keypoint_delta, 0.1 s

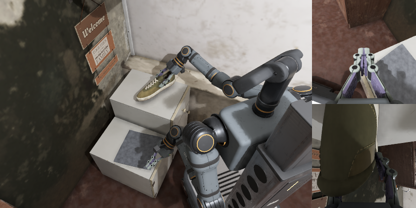R -31 952 936, -71 64 -30, 44 7 -90, 51. L -90 1072 473, -63 66 -41, -64 -14 76, 0. Camera 1552, -4 78 63, 100 5 0

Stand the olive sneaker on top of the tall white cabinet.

R497517498504500491496499507 L500500500500500500500500500
